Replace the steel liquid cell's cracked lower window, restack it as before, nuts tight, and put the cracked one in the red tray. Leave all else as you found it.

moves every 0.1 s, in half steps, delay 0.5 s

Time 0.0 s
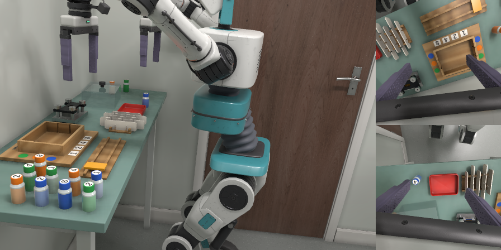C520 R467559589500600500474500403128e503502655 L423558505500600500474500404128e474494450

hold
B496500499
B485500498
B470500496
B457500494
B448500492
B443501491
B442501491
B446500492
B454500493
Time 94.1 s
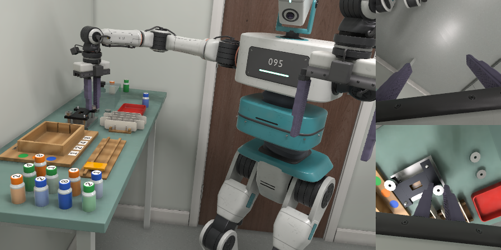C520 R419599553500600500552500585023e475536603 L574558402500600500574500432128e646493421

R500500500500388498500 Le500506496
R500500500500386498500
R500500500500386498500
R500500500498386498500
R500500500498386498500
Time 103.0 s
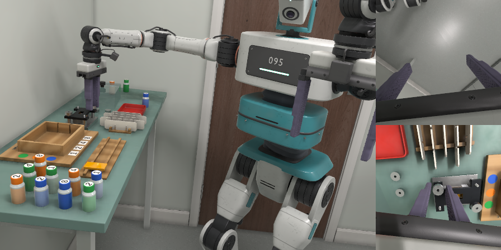C520 R419599553500600500462500408033e475536603 L574558401500600500574500432128e647493421

R500500500500616500500
R500500500500616500500
R500498500500616500500
R500500500500616500500e502494502 Le500500502
R500500500500616502500
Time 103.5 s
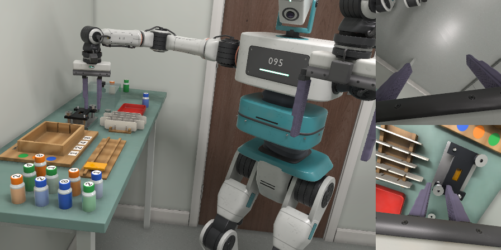C520 R419599553500600500400500494033e475536603 L574558401500600500574500432128e647493421

R500498500500618502500
R500500500500618500500
R500502500500616498500
R500500500500616500500
R500500500502616500500
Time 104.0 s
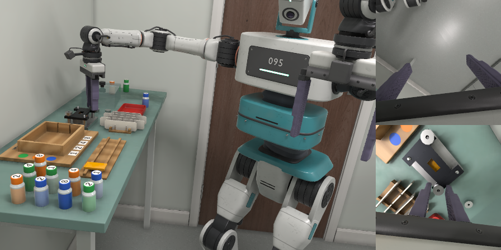C520 R419599553500600500451500587033e475536603 L574558401500600500574500432128e647493421

R500500500500616500500
R500500500500616500500
R500500500500614500500e500494500 Le500500502
R500500500500600500500
R500498500500578500467
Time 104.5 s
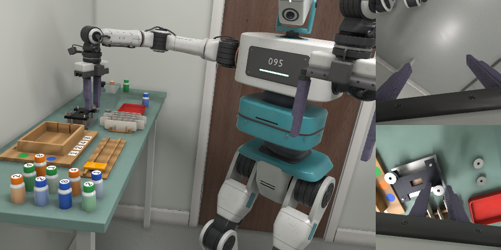C520 R419599553500600500558500582033e475536603 L574558401500600500574500432128e647493421

R500502500500546500500
R500500500500518500500
hold
R500500500
hold
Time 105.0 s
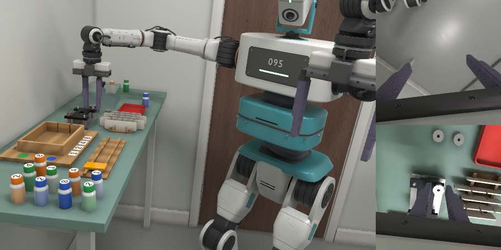C520 R419599553500600500599500489033e475536603 L574558401500600500574500432128e646493421

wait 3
R500500500500452500500
R500500500500402500500
R500500500500388500500
R500500500500388500500
R500500500500386500500
